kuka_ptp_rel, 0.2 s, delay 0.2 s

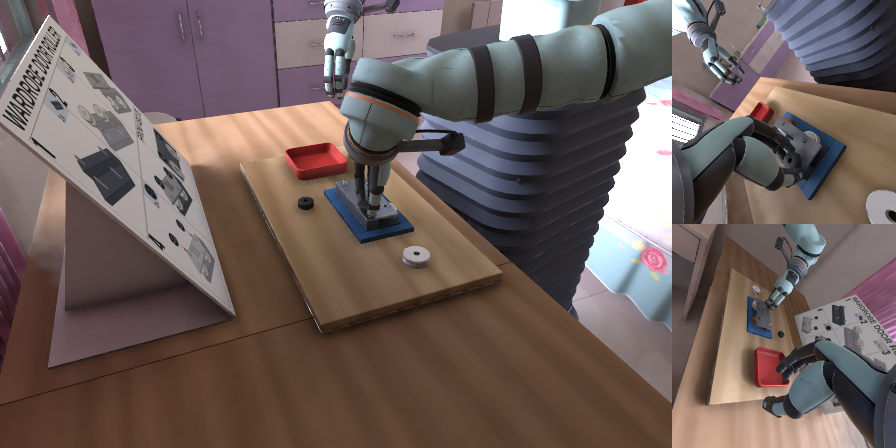R joints 79 64 -98 135 43 -60 92, 375 -113 129, 0 -1 -100, 79 61 0, 33, tips 12 16 104, 20 62 105, 6 62 105. L joints 59 39 -58 67 130 -88 -62, 497 137 60, 1 0 -100, 41 91 0, 19, tips 13 -22 105, 20 -54 106, 6 -54 106. Torso joints 253. Base. Camera 838 569 392, -46 -69 -55, -83 56 0

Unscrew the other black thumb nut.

L: PTP_REL {A1 -2.97, A2 3.69, A3 0.47, A4 7.44, A5 -7.60, A6 11.66, A7 10.65}
L: GRIP(1.9)
L: SET_middle({middle_x 0.3, middle_y 1.1, middle_z -1.0})
